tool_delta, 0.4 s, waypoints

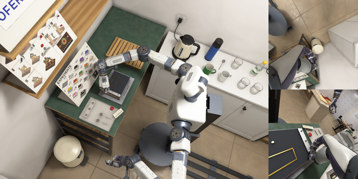R -66 1615 821, -1 100 -4, 23 -3 -97, 15, tips 15 31 124, 24 61 125, 6 62 125, -9 40 60, -21 39 54. L -22 1543 250, -93 31 19, -31 -95 4, 10, tips 15 -34 124, 24 -59 125, 7 -60 125, -10 -40 66, -21 -39 59. Camera 1703, 9 89 45, 100 -10 0

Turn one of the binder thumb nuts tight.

R501500501502498575485t503519494i499493498m499489496r500500497l500501498 L500500500500500500499i500500500m500499500r500500500l500500500
